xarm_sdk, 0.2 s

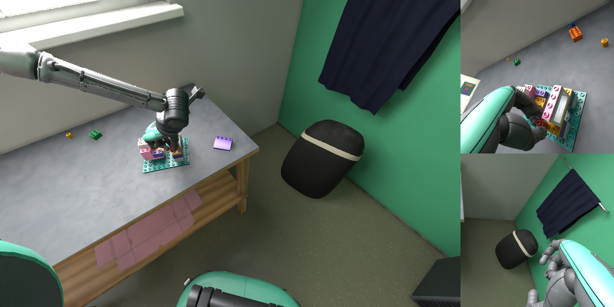R 380 -298 355, 1 0 -100, 100 0 1, 28, tips 16 17 107, 16 76 108, 7 43 74, -10 40 66, -22 40 59. L 489 296 84, 1 1 -100, -28 -96 -1, 7, tips 15 -36 124, 24 -58 126, 6 -57 125, -10 -43 56, -22 -42 51. Base. Head 12 40. Camera 174 18 509, 59 16 -79, 20 -98 -4
right.set_servo_cartesian([379.7, -298.0, 355.3, 179.6, -0.1, 89.8])
right.set_gripper_position(244)
right.move_thumb(16.0, 17.2, 106.7)
right.move_index(16.3, 76.1, 107.7)
right.move_middle(6.6, 43.4, 74.2)
right.move_ring(-9.7, 40.1, 66.1)
right.move_little(-21.7, 39.6, 59.2)
left.set_servo_cartesian([488.9, 295.9, 84.1, -179.6, -0.2, -16.2])
left.set_gripper_position(61)
left.move_thumb(15.1, -35.7, 124.5)
left.move_index(24.1, -58.4, 125.9)
left.move_middle(5.9, -56.9, 124.5)
left.move_ring(-10.4, -43.1, 55.8)
left.move_little(-22.1, -42.2, 50.9)
base.move(0.0, 0.0, 0.0)
head.move(12.0, 39.9)

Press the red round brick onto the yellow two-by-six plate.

right.set_servo_cartesian([379.6, -298.1, 355.4, 179.6, -0.1, 89.8])
right.set_gripper_position(245)
right.move_thumb(15.3, 16.7, 106.7)
right.move_index(16.3, 75.7, 107.7)
right.move_middle(6.6, 43.1, 73.6)
right.move_ring(-9.7, 40.1, 65.9)
right.move_little(-21.5, 39.6, 59.2)
left.set_servo_cartesian([490.3, 294.8, 81.8, -179.0, -0.3, -16.2])
left.set_gripper_position(0)
left.move_thumb(17.0, -48.0, 120.6)
left.move_index(22.3, -49.9, 122.9)
left.move_middle(5.5, -52.4, 122.2)
left.move_ring(-10.1, -42.5, 55.8)
left.move_little(-21.7, -42.3, 51.0)
